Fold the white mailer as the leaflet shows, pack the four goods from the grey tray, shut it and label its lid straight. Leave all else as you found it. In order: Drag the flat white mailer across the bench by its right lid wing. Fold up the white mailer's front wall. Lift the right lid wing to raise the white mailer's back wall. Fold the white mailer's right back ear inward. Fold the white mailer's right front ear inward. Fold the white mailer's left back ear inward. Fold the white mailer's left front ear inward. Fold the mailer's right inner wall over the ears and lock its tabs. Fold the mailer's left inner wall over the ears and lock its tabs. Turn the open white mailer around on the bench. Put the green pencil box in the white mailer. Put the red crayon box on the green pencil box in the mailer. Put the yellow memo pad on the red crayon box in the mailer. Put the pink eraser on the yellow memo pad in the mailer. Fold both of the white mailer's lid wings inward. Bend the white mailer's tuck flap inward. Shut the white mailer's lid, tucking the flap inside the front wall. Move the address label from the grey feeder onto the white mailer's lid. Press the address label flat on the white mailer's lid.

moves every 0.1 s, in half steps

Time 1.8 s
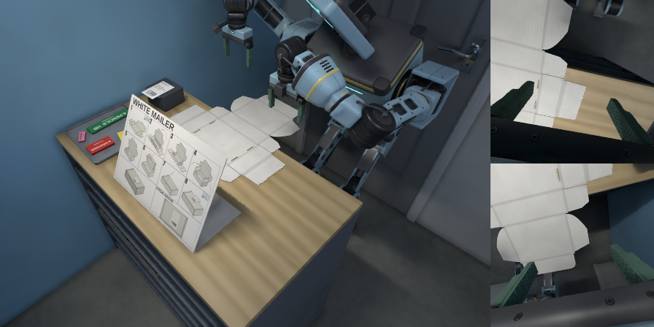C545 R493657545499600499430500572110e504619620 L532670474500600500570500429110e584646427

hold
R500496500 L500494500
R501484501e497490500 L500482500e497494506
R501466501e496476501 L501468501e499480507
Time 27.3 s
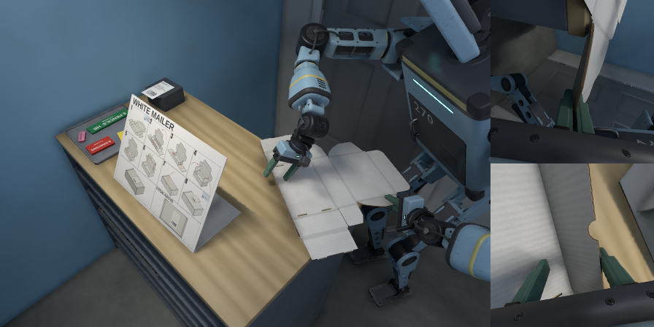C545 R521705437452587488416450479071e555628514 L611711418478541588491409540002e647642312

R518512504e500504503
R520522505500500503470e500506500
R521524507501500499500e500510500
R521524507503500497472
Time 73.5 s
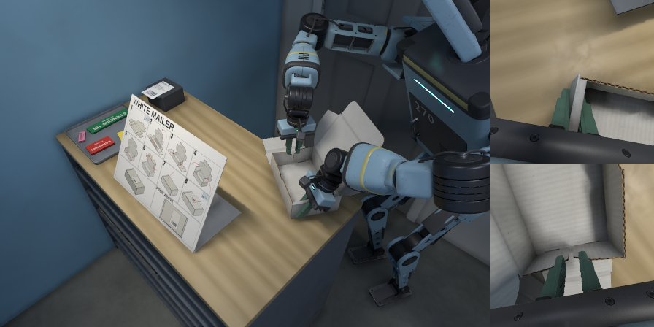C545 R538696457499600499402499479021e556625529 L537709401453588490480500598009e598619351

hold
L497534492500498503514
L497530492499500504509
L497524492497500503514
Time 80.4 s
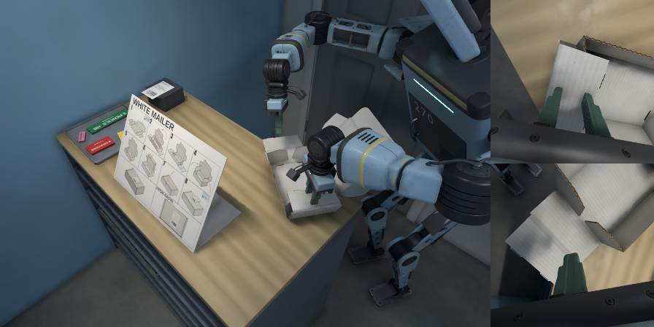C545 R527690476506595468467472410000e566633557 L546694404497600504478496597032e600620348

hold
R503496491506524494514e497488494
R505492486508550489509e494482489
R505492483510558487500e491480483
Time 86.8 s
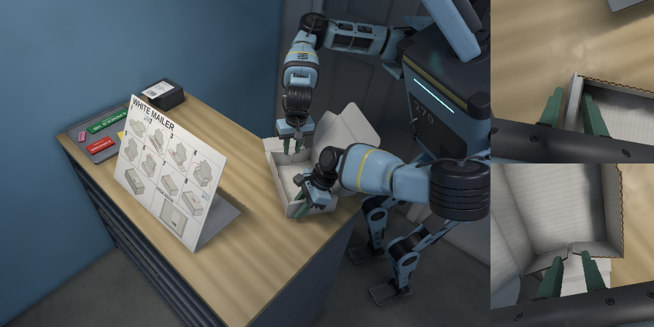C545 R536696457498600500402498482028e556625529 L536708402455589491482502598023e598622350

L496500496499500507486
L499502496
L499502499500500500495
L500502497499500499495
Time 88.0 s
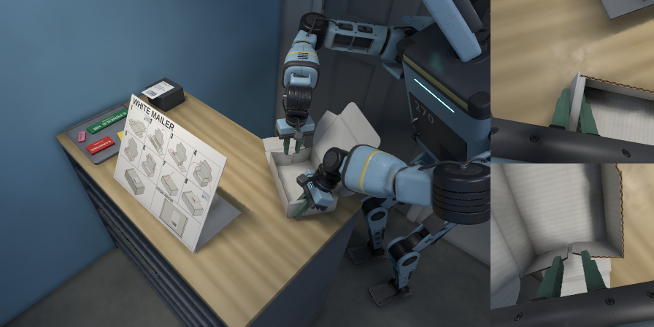C545 R536696457498600500402498482028e556625529 L535708401452587491482500598009e598623349

L499536496
L499542496
L497546494
L497544494499500499504
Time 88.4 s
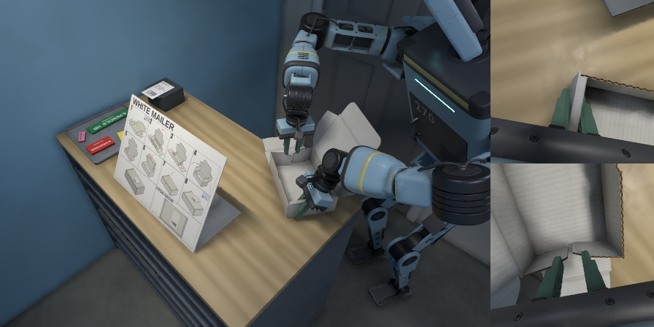C545 R536696457498600499402498482028e556625529 L535709401453588491482500598009e598624349

hold
hold
hold
hold
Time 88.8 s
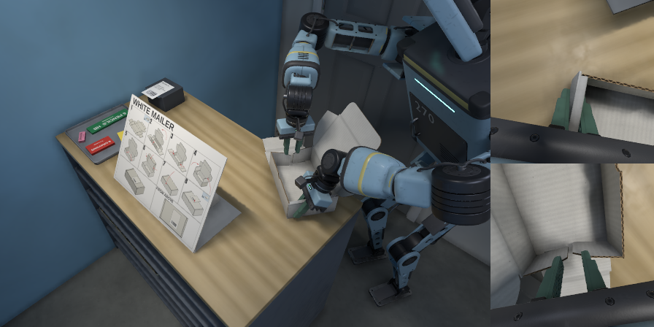C545 R536696457498600500402498482028e556625529 L536709401454589492482500598009e598624349

L494538494499500504490
L494540494
hold
L494540494497500503515
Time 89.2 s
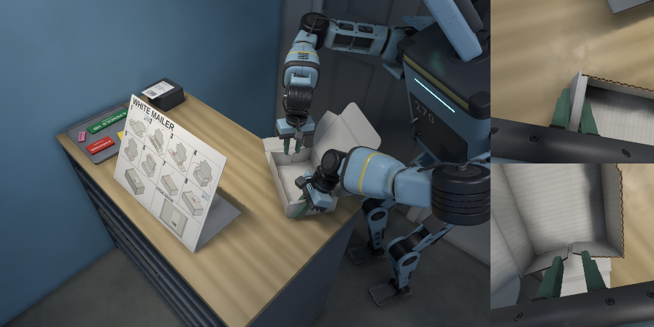C545 R536696457498600500402498482028e556625529 L536709401454589492482500598009e598624349

L494534494
L494528494497500506508
L491520494e497508503
L493514493496498507507e496502507
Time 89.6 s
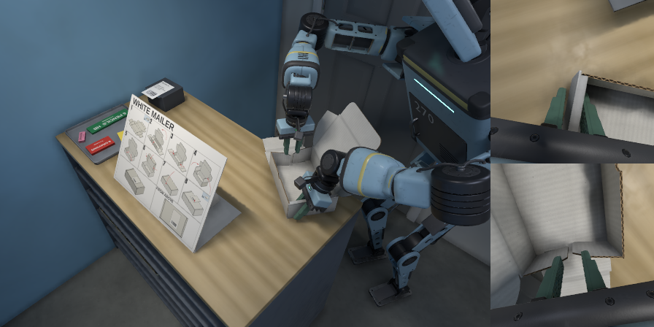C545 R536696457498600500402498483028e556625529 L536710401456589492483500599020e598624349

L494506494
L493498496497500509510
L493492496
L494488497
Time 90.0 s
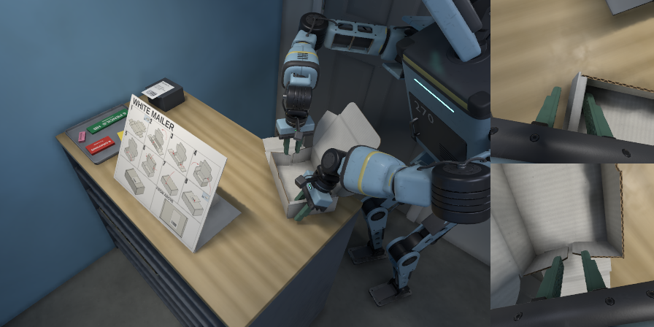C545 R536696457498600500402498482028e557625529 L536708401454588491482501598034e598623349

L496490499
hold
hold
hold
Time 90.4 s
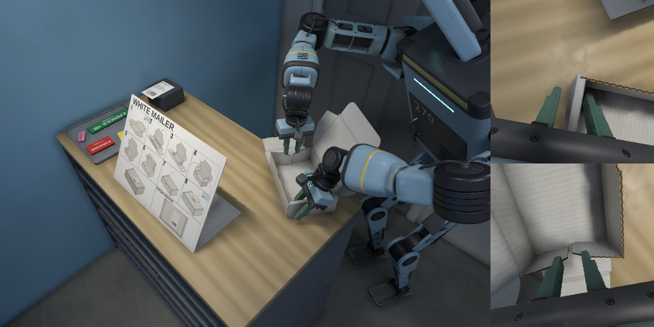C545 R536696457498600500402498482028e557625529 L535707401453588491483501598034e599622349

hold
hold
L499504499
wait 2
L499504499496500499488
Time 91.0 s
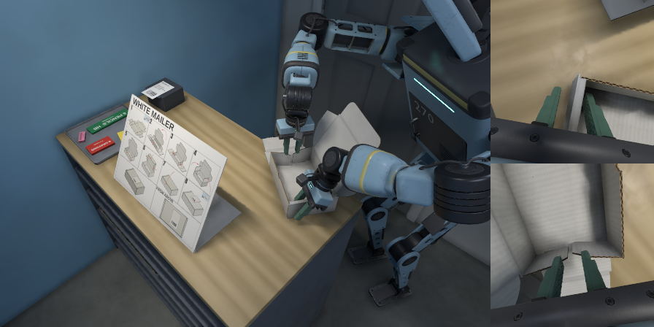C545 R536696457498600500402498482028e557625529 L535707400453588491482501598034e599622349

R500516503 L499506499491500497477
L499504499490498499500
R500514503 L499504499490498499485
R500512503 L499504496491500497500
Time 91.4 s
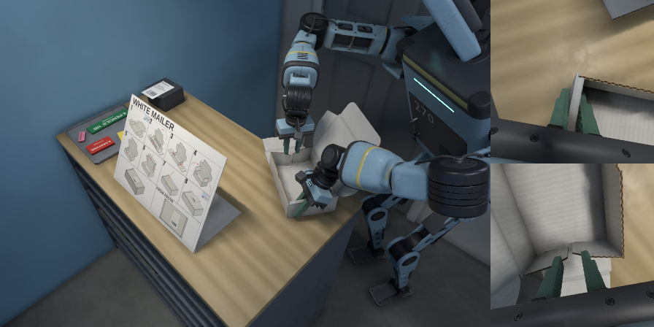C545 R536696457499600500402499482028e556625529 L535707401453587486482507598011e597622352

R500512503 L499506496490500496500
L499508496
R500512503 L499508496491498497500
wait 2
L499506496491498497506
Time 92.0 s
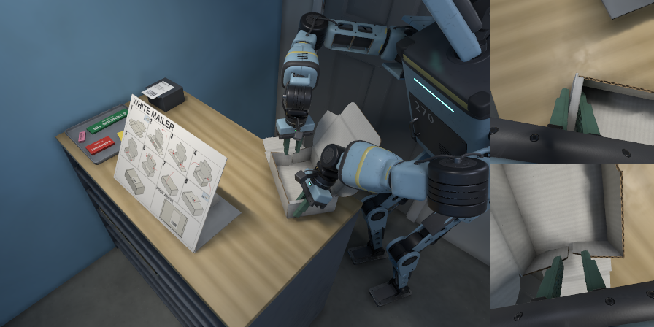C545 R536696457499600500402499482028e556625529 L535707401453587485483508598011e597622352

L499508496
L500516497
L500526497496500499506
L500534497
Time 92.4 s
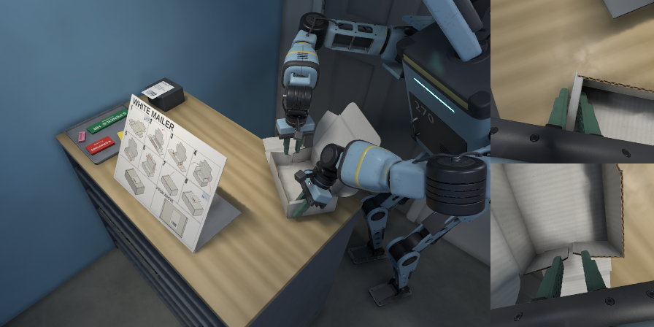C545 R536696457499600500402499482028e556625529 L535708400453587483483509598014e596622353

L500536497496498499506e490512516
L499540496496498499500e489516517
L499544496
L497550494
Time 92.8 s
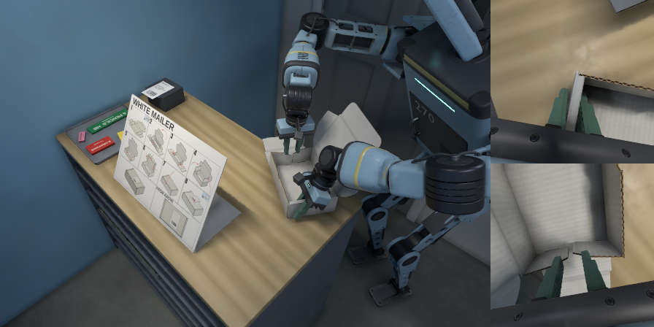C545 R537695457499600500402499482029e556625529 L536710401456589484483509598014e596622353

L496552496
L496552496
hold
hold
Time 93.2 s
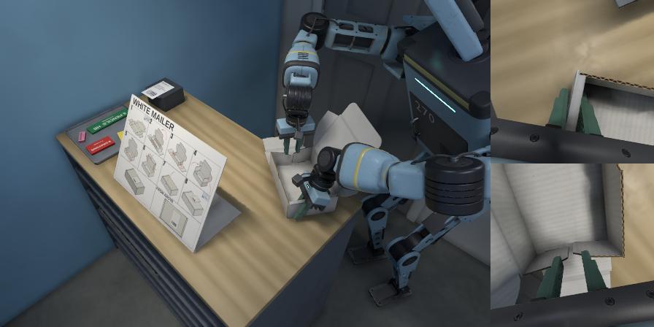C545 R537695457499600500402499483029e556625529 L536710401459590485483508598014e596623353

hold
hold
R499508501 L493542496492500511504
R499504501 L493536493492500511515
R499502501 L493530493490500510503
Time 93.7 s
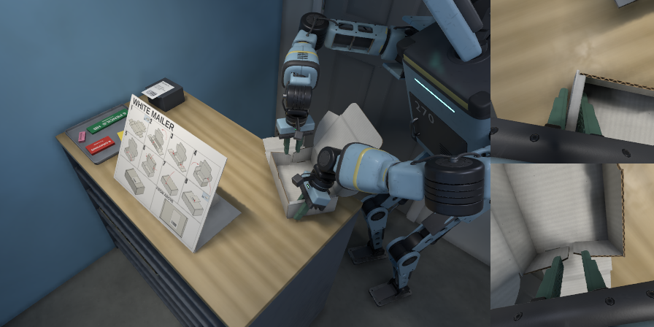C545 R537695457499600500402499483029e556625529 L536710400459590484483509598022e596623353

L493524493
R497504500 L493520496
L493516493
L493510493
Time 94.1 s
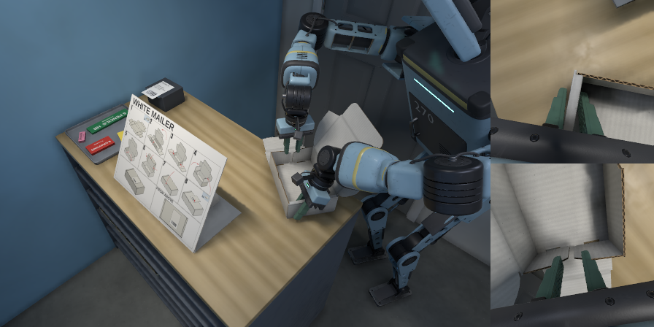C545 R537695457500600500402500483029e557625529 L536710401458590484484510598018e596623354

L493510493
L494518494
L496530493
L496540493
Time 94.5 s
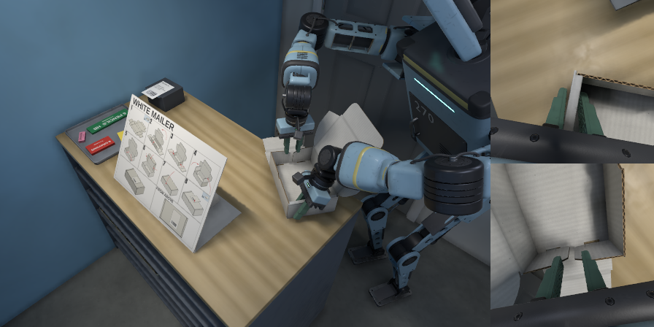C545 R537695457500600500402500482029e557625529 L536710401457589484484510598018e596623353

L496548493
R496508499 L496550493
R496512499 L496546493494496509503
R496514499 L496542493
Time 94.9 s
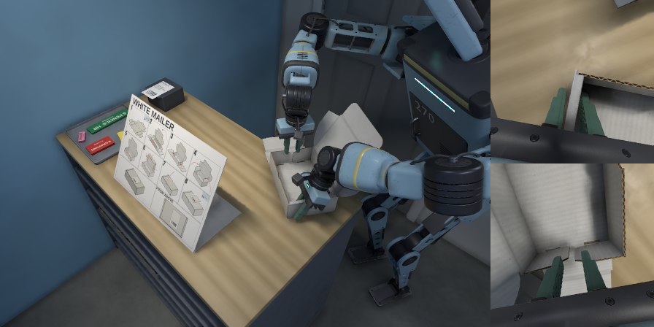C545 R537695457500600500402500482028e556625529 L536710401458589484483510598020e596623354

R497514500 L494538494496498510506
L494534494
R497514500 L494528494496500510506e494508509
L494516494e496504507
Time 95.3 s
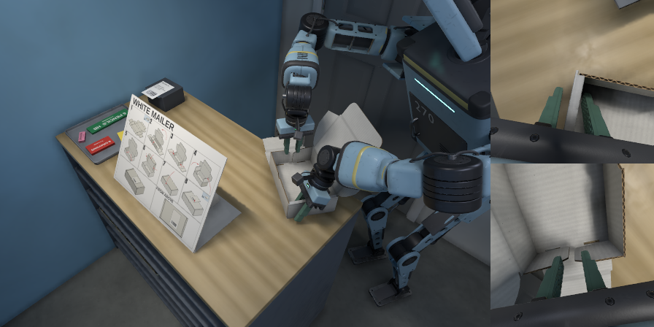C545 R537695457499600500402499482028e556625529 L536710400459589483483511598029e596622354

L493504496497500511505
L494494497
L494486497497500509500
L496488499
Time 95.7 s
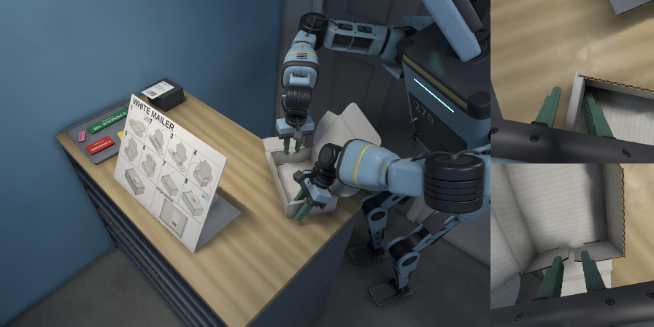C545 R537696457500600500402500482027e557625529 L535707400456588482482511598034e596621354

hold
hold
hold
R500510500
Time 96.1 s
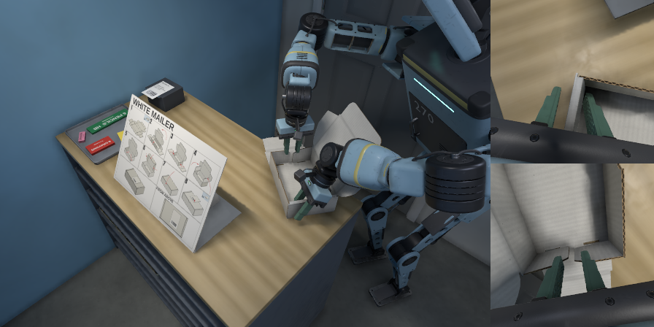C545 R537696457500600500402500482027e557625529 L535707400455587482482511598034e596621354

R500506500500500500503
R499504501
R497502500500500500506 L499502499500500500488
R497502500
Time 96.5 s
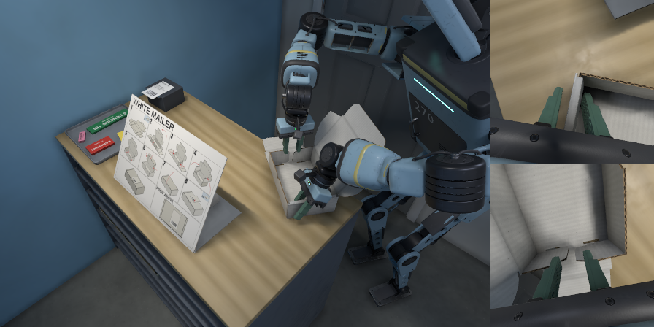C545 R537695457499600500402499483034e557625529 L535707400454587482482511598023e596621353

R500504500 L499504499500500500482
hold
R500504500 L500502500503500500493
L500502500503500500493
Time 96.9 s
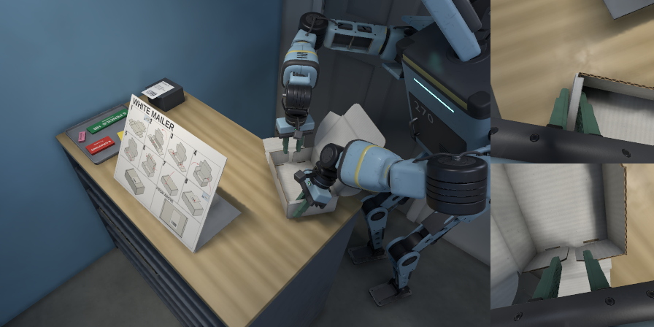C545 R537695457499600500402499483034e557624529 L535707400454587484483508598012e597621353

L500506500499500499494
L499506499496498499494
L501506499496498499494
hold
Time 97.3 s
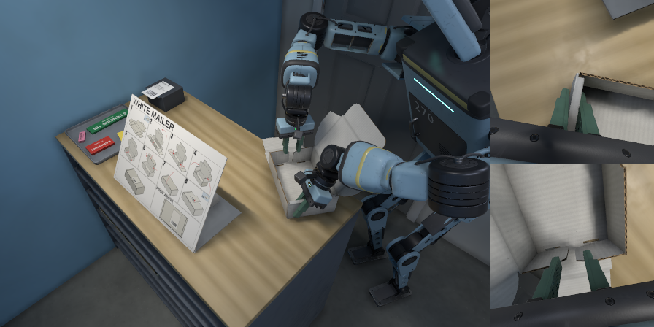C545 R537695457499600500402499483034e557624529 L535707400454588486483507598011e597621351

hold
L499506499493498499506
L499508499
L499514499493500499506
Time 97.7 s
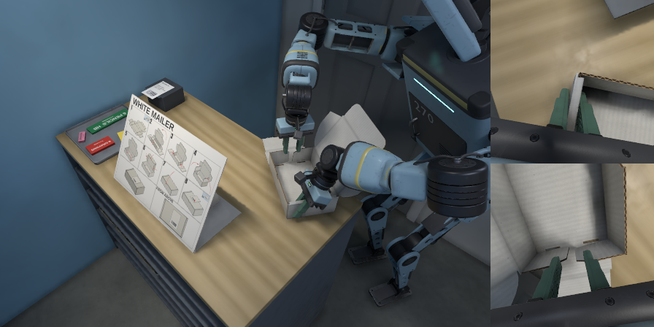C545 R537695457499600500402499483034e557625529 L535708400454587485482508598012e597622352

L500522500496500499506
L500530500
L501536499496498499506
L500538500
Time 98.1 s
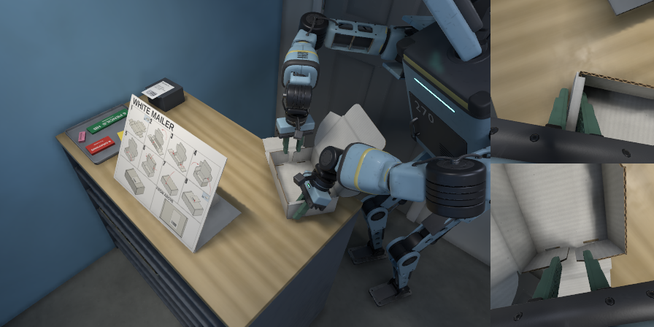C545 R537695457499600500402499483034e557625529 L535709400455588485482508598014e597623352

L499542499496500501500
L499546499e490524513
L499550499e490526513
L497550497e490526513
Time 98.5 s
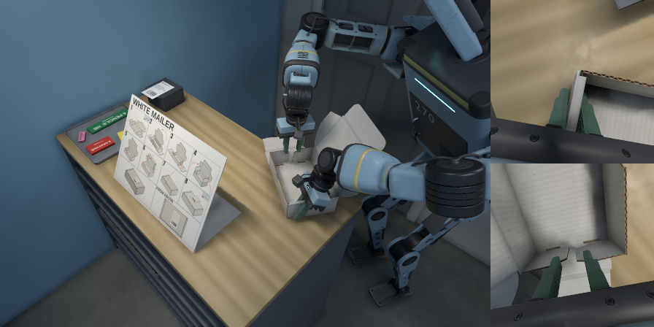C545 R537695457499600500402499483033e557625529 L536710400458589486483508598013e596623353

Le490526513
hold
R494504500 L496504499500500500500
hold
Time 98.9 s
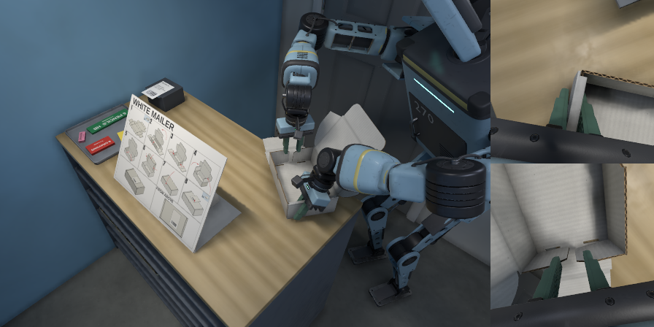C545 R536695457499600500402500483033e557625529 L535710400459590487483506598012e597623352

hold
hold
L497504500497500503506
L497504500497500503514
